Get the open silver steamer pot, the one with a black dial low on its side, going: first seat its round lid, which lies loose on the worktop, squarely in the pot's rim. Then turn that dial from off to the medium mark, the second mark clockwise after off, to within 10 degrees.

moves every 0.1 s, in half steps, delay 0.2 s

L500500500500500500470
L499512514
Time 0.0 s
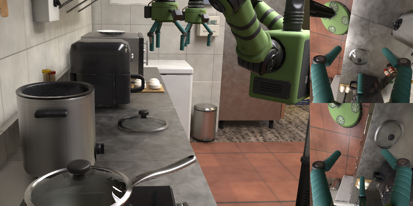C516 R543537599500600500434500425102e603492632 L510533525500600500434500425102e547490467

L496532534500502502500
L494556558502502504500
L491572576502502504500
L490580586504504504500
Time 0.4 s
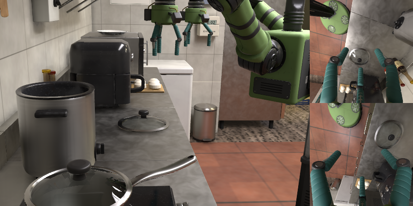C516 R543537598500600500434500425102e603492632 L510538530499600500433499426072e545490470

L488582589504504506500
L488580591504504506500
L484578593503504508500
L484576595505506508500e449502581
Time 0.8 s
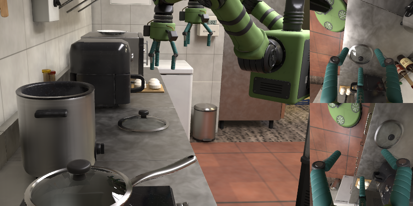C516 R543537599500600500434500425102e603492632 L508552546496600501432498427072e537486481

L480576595505506510500e441520576
L478574595507508511500e433540572
L472574594507508513500e439544574
L468578590509510515500e441554570
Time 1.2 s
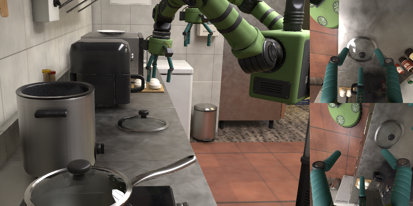C516 R543537599500600500434500425102e603492632 L505566563490599503429495430072e527488496

L467582582509510517500e448560565
L469582568509510515500e458552557
L472578552507508514500e470540552
L480558533505506510500e484524537
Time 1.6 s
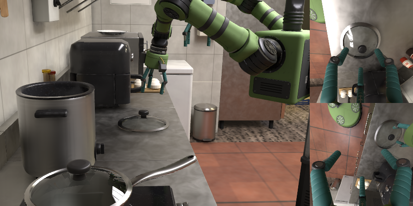C516 R543537599500600500434500425102e603492632 L499581577482598508426492434072e517498509

L489532515
hold
hold
hold
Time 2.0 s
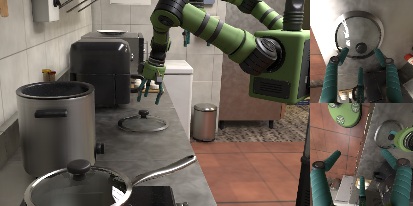C516 R543537599500600500434500425102e603492632 L496588582478597510424490436072e515501514

hold
L494522504
L490544505
L486562507
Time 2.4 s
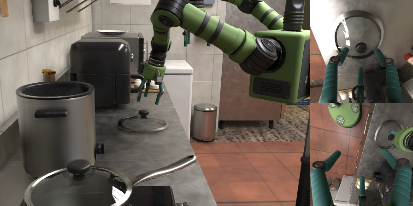C516 R543537599500600500434500425102e603492632 L496589582478597511424490436072e515501514

L486562507
L488552505
L492540503
hold
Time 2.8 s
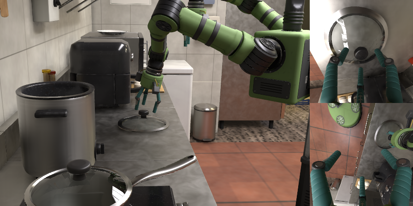C516 R543537599500600500434500425102e603492632 L494600583478597510424490436072e513506519

L498508502
hold
L500500500
hold
L500500500500500500460
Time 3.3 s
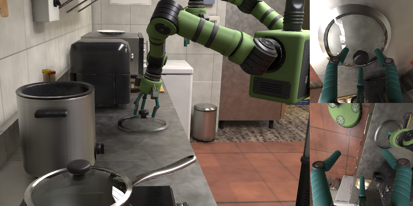C516 R543537599500600500434500425102e603492632 L493603583478597511424490436072e512508520

L500500500500500500460
L500500500500500500460
L500500500500500500460
L500500500500500500490
L500498500500500500490
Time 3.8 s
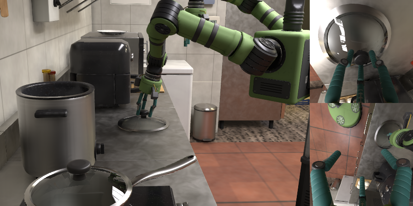C516 R543537599500600500434500425102e603492632 L493602583478597511424490435044e512508520

L500494500500500500490
L500480500
L500466500
L500466502
L502478500
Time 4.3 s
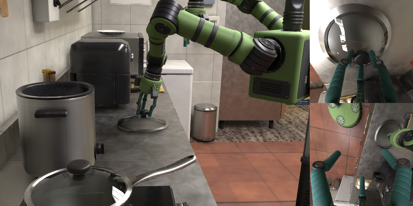C516 R542537599500600500434500425102e603492632 L493600583479597511424490436043e513507519

hold
hold
hold
hold
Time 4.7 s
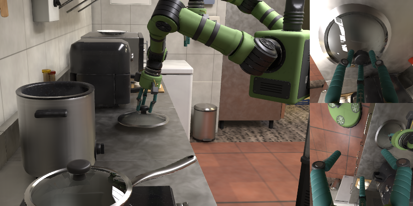C516 R543537599500600500434500425102e603492632 L493598583478597511424490436043e513506518

R502490500e500490500 L502488498e500490498
R502474500e500476500 L502472498e500474498
R502456500e500458500 L502452500e500458496
R502442498e500448498 L502438500e502446496
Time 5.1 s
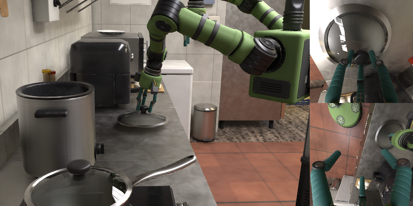C516 R542535599500600500434500425102e603490632 L493596583478597511424490435043e513504518

R502438498e500444496 L502434500e502442496
R502442498e500446498 L500440498e502444498
R502446500e500448500 L500444498e500446498
R500452500e500450502 L500448500e500448500
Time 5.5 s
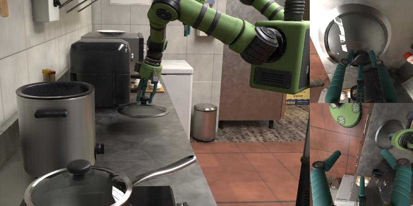C516 R543524599500600500434500425102e603480631 L493585583478597511424490436043e513494518

R500460500e500452504 L502458500e498452504
R500478500e500468504 L502474500e498470506
hold
hold
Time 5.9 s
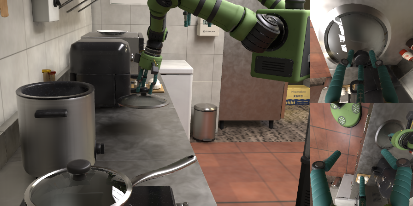C516 R543517599500600500434500425102e603472632 L493578583478597511424490435043e513486518

R500498500
hold
hold
L495470486
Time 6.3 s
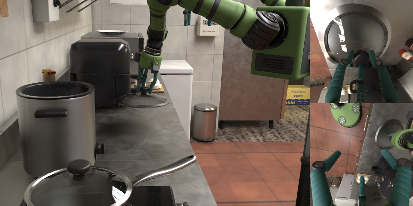C516 R542517599500600500434500425102e603472632 L493578583478597511424490435043e513486518

L484442471
L467418448500498500500
L458414431500496500500
L449416418
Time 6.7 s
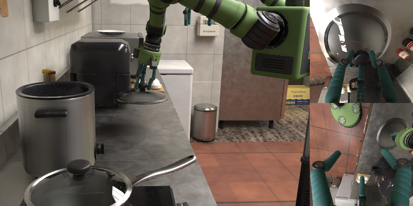C516 R542517599500600500434500425102e603472632 L490570579478597511424490435043e514483511

L446420414500496500500
L444424412500496500500
L444430410500496502500
L442432408500496502500
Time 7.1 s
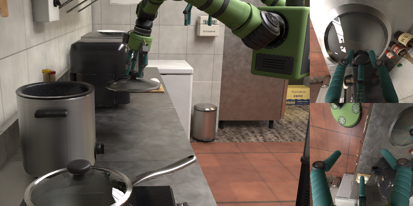C516 R543517599500600500434500425102e603472632 L481556564479597510426491434043e518483495

L440436404500496502500
L440440402500496500500
L440444400498496500500
L438448400498496502500
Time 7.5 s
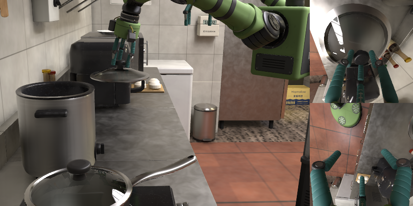C516 R543517599500600500434500425102e603472632 L470544547478597510427491432043e521486482

L439452398498496502500
L439456396500496502500
L439462392
L437468392500496502500
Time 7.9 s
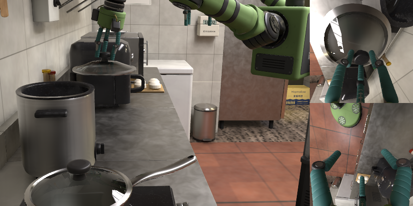C516 R542517599500600500434500425102e603472632 L459536528478597510428491431043e523490476

L437474390498494502500
L437482390
L437492390498494502500
L439504392
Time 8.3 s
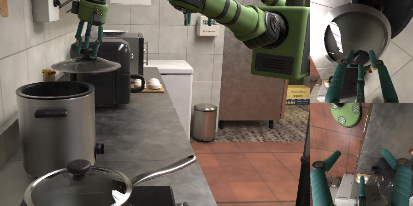C516 R542517599500600500434500425102e603472632 L448532508478597510430491429043e523491476

L441516398498494502500
L452524415
L462526435498496502500
L478516464
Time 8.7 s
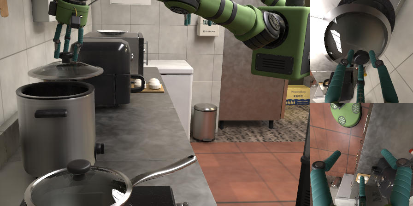C516 R542517599500600500434500425102e603472632 L438535490478597509432492427043e519492482

hold
L498494500
hold
hold
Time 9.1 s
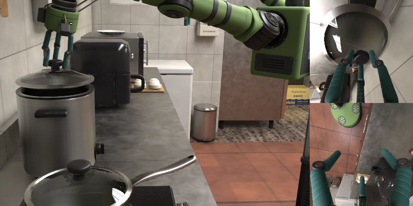C516 R542517599500600500434500425102e603472632 L435538485477597508433491427043e517494485

hold
L502508500
L502518500
L502524500
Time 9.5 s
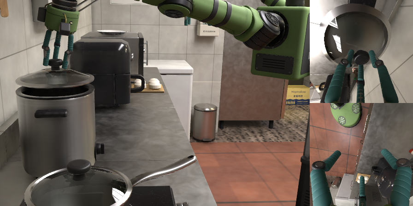C516 R542517599500600500434500425102e603472632 L434538485477597508433490427043e517494485

L502520500
L502516500
L502512500
L502508500
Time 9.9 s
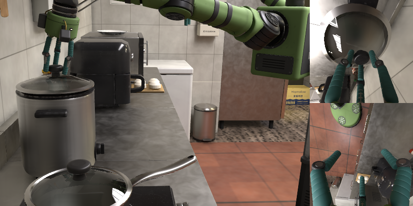C516 R542517599500600500434500425102e603472632 L434543485477597508433490427043e517496483

L502506502
hold
hold
hold
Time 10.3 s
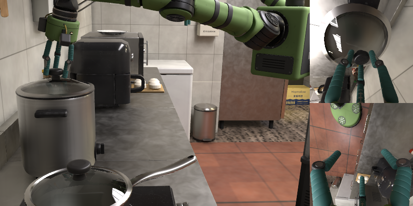C516 R543517599500600500434500425102e603472632 L435544485477597508433490427043e517497483

hold
L500502500500500500514
hold
hold
hold
